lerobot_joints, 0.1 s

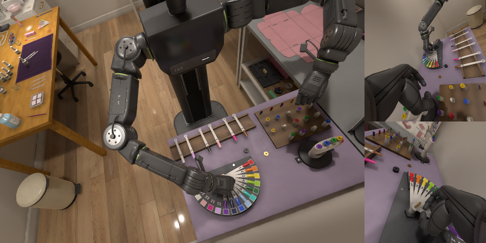R joints 65 31 -80 79 91 -51 -25, 550 -55 37, -13 4 -99, 42 91 -2, 0, tips 15 29 91, 16 46 92, 6 37 59, -8 34 52, -18 33 47. L joints 111 87 -109 123 105 -56 -21, 417 283 210, 0 0 -100, -59 80 0, 7, tips 14 -25 91, 15 -53 92, 6 -36 63, -8 -34 55, -18 -33 50. Torso joints 694. Base. Camera 684 -107 809, -51 -2 -86, 30 93 -20
{"right_j1.pos": 64.9, "right_j2.pos": 31.5, "right_j3.pos": -80.0, "right_j4.pos": 78.6, "right_j5.pos": 91.2, "right_j6.pos": -51.3, "right_j7.pos": -24.8, "right_grip.pos": 0, "right_thumb_x.pos": 14.7, "right_thumb_y.pos": 28.7, "right_thumb_z.pos": 91.2, "right_index_x.pos": 16.0, "right_index_y.pos": 46.4, "right_index_z.pos": 92.1, "right_middle_x.pos": 5.7, "right_middle_y.pos": 36.6, "right_middle_z.pos": 58.7, "right_ring_x.pos": -8.1, "right_ring_y.pos": 33.7, "right_ring_z.pos": 52.4, "right_little_x.pos": -17.5, "right_little_y.pos": 33.2, "right_little_z.pos": 47.2, "left_j1.pos": 111.5, "left_j2.pos": 87.2, "left_j3.pos": -109.4, "left_j4.pos": 123.3, "left_j5.pos": 104.6, "left_j6.pos": -55.9, "left_j7.pos": -21.4, "left_grip.pos": 8, "left_thumb_x.pos": 14.4, "left_thumb_y.pos": -25.4, "left_thumb_z.pos": 90.7, "left_index_x.pos": 14.6, "left_index_y.pos": -52.9, "left_index_z.pos": 92.2, "left_middle_x.pos": 5.6, "left_middle_y.pos": -36.3, "left_middle_z.pos": 62.5, "left_ring_x.pos": -7.9, "left_ring_y.pos": -33.8, "left_ring_z.pos": 55.0, "left_little_x.pos": -18.3, "left_little_y.pos": -33.2, "left_little_z.pos": 50.2, "t1.pos": 694.1, "forward.pos": 0.0, "left.pos": 0.0, "turn_left.pos": 0.0}

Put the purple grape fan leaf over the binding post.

{"right_j1.pos": 64.9, "right_j2.pos": 31.5, "right_j3.pos": -80.0, "right_j4.pos": 78.6, "right_j5.pos": 91.2, "right_j6.pos": -51.3, "right_j7.pos": -24.8, "right_grip.pos": 3, "right_thumb_x.pos": 14.7, "right_thumb_y.pos": 26.7, "right_thumb_z.pos": 91.2, "right_index_x.pos": 16.1, "right_index_y.pos": 47.5, "right_index_z.pos": 92.2, "right_middle_x.pos": 5.7, "right_middle_y.pos": 36.6, "right_middle_z.pos": 59.1, "right_ring_x.pos": -8.2, "right_ring_y.pos": 33.8, "right_ring_z.pos": 52.8, "right_little_x.pos": -17.7, "right_little_y.pos": 33.1, "right_little_z.pos": 47.5, "left_j1.pos": 111.5, "left_j2.pos": 87.2, "left_j3.pos": -109.4, "left_j4.pos": 123.3, "left_j5.pos": 104.6, "left_j6.pos": -55.9, "left_j7.pos": -21.4, "left_grip.pos": 8, "left_thumb_x.pos": 14.4, "left_thumb_y.pos": -25.5, "left_thumb_z.pos": 90.7, "left_index_x.pos": 14.4, "left_index_y.pos": -52.8, "left_index_z.pos": 92.1, "left_middle_x.pos": 5.6, "left_middle_y.pos": -36.3, "left_middle_z.pos": 62.2, "left_ring_x.pos": -7.8, "left_ring_y.pos": -33.7, "left_ring_z.pos": 54.5, "left_little_x.pos": -18.2, "left_little_y.pos": -33.2, "left_little_z.pos": 49.5, "t1.pos": 694.1, "forward.pos": 0.0, "left.pos": 0.0, "turn_left.pos": 0.0}
